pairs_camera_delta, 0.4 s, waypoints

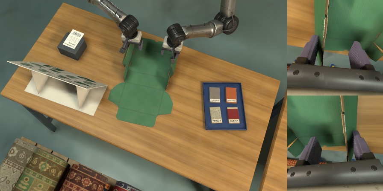R -52 -269 1536, 11 41 90, -96 -18 20, 65. L 138 -227 1516, -9 37 92, -97 -25 1, 65. Base. Camera 1449, -1 -39 -92

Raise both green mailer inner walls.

R: position x=-3 y=-1 z=+1 rotation rx=+0.0 ry=+0.2 rz=-0.1 grip=-1 | L: position x=+4 y=+0 z=+0 rotation rx=+0.0 ry=-0.2 rz=+0.1 grip=-1 | base forward=+0 left=+0 turn_left=+0.0
